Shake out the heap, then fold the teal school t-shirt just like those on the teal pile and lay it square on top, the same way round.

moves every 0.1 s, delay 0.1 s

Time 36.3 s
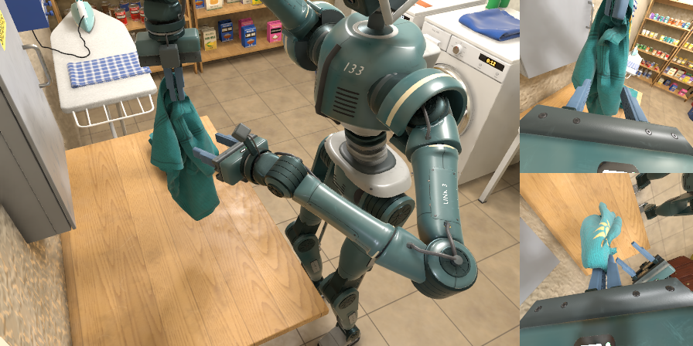C543 R453606422500600500598500518005e485559490 L465628417426517565566500575054e571638344

L490503510e486500503
L493502507
hold
hold
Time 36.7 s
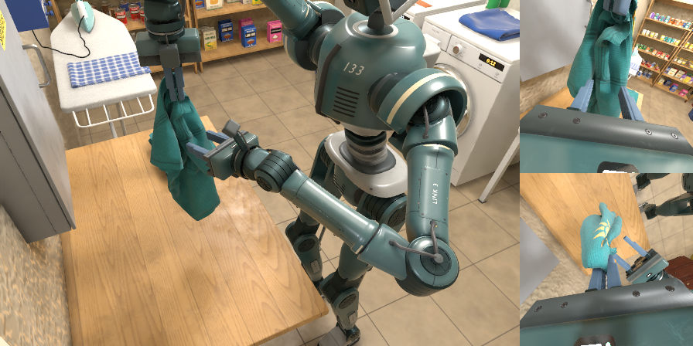C543 R453606422500600500598500518005e485559490 L461629421426518565566500575046e564639346

hold
L500500500
L499500500500500500495
L495501500
L492501500500500500490
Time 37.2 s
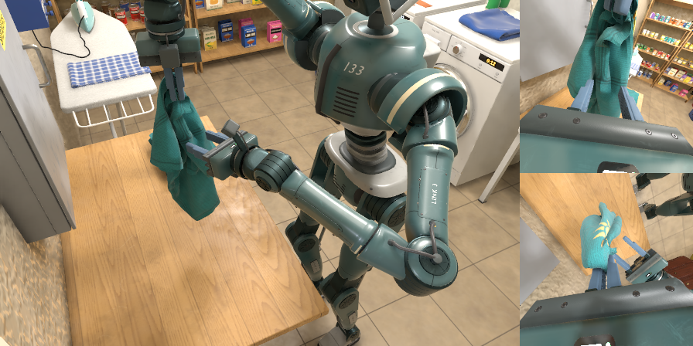C543 R453606422500600500598500518005e485559490 L460629420426518565566500575041e563639346

L490501501
L490502502
L491502503
L492502503
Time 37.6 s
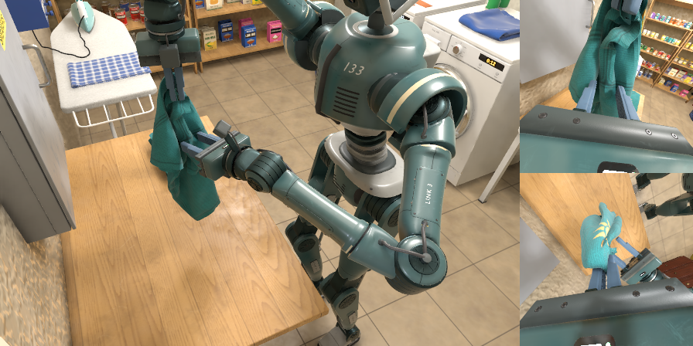C543 R453606422500600500598500518005e485559490 L456629421426518565566500575036e559640347

L492501504
L492501506
L491502506
L492503507
